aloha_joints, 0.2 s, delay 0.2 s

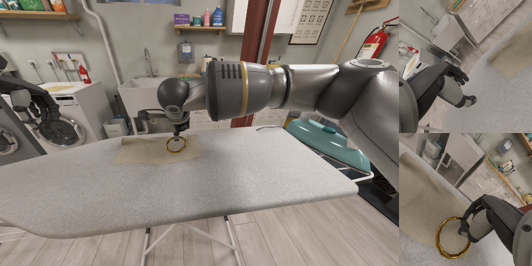R joints 143 22 -100 99 -114 77 -97, 743 9 940, 0 0 -100, 100 -3 0, 0, tips 15 30 90, 16 45 91, 5 38 54, -9 34 49, -18 34 44. L joints 144 67 -81 102 84 -87 34, 698 323 1051, -11 0 -99, -99 2 11, 36, tips 13 -15 104, 18 -64 105, 3 -63 105, -10 -63 102, -23 -65 92. Torso joints 98. Camera 355 -13 1201, 84 -12 -53, -14 -99 0
[2.516, 1.162, -1.411, 1.779, 1.469, -1.513, 0.592, 0.45, 0.013, -0.015, 0.104, 0.018, -0.064, 0.105, 0.003, -0.063, 0.105, -0.010, -0.063, 0.102, -0.023, -0.065, 0.092, 2.488, 0.376, -1.740, 1.729, -1.991, 1.352, -1.686, 0.00, 0.015, 0.030, 0.090, 0.016, 0.045, 0.091, 0.005, 0.038, 0.054, -0.009, 0.034, 0.049, -0.018, 0.034, 0.044, 0.098]

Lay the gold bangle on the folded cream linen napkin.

[2.516, 1.162, -1.411, 1.778, 1.469, -1.513, 0.592, 0.45, 0.013, -0.015, 0.104, 0.018, -0.064, 0.105, 0.003, -0.063, 0.105, -0.010, -0.063, 0.102, -0.023, -0.065, 0.092, 2.424, 0.147, -1.736, 1.376, -1.993, 1.289, -1.788, 0.00, 0.015, 0.034, 0.088, 0.017, 0.041, 0.089, 0.005, 0.038, 0.054, -0.009, 0.035, 0.049, -0.018, 0.034, 0.044, 0.098]
